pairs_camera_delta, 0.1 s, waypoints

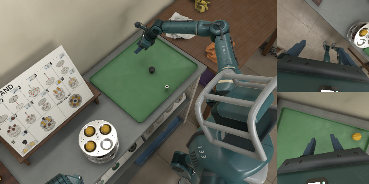R -3 -247 1524, -48 35 81, 23 -83 50, 49. L -219 370 932, 1 52 86, 28 -82 49, 110. Base. Camera 1292, -1 -52 -86

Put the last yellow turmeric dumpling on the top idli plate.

R: position x=+31 y=-50 z=+40 rotation rx=+0.7 ry=+5.6 rz=+12.8 grip=+1 | L: position x=+0 y=+0 z=+0 | base forward=-1 left=+0 turn_left=+0.0
